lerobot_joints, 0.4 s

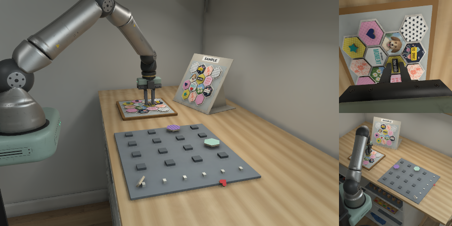R joints -21 48 18 87 -18 48 -44, 538 317 852, 0 0 -100, 100 0 0, 21. Torso joints 513. Camera 264 -940 1230, 27 91 -32, 96 -29 0
{"j1.pos": -20.5, "j2.pos": 48.2, "j3.pos": 18.2, "j4.pos": 86.8, "j5.pos": -18.4, "j6.pos": 47.9, "j7.pos": -44.3, "grip.pos": 19, "t1.pos": 513.1}

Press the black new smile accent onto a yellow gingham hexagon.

{"j1.pos": -20.4, "j2.pos": 47.6, "j3.pos": 18.4, "j4.pos": 86.7, "j5.pos": -18.3, "j6.pos": 48.5, "j7.pos": -44.4, "grip.pos": 5, "t1.pos": 513.1}
